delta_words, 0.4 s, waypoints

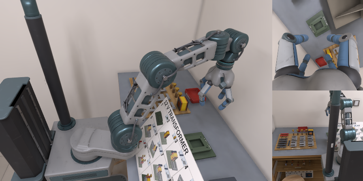R 338 485 594, 0 100 -1, -43 0 90, 85, tips 0 -52 157, 52 0 157, 0 52 157, -52 0 157. Base. Camera 764, 1 60 80, 100 -2 0

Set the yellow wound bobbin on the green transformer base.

R left 11 down 31 away 157 ccw 5 close 1t500500500i500500500m500500500r500500500 B500500500
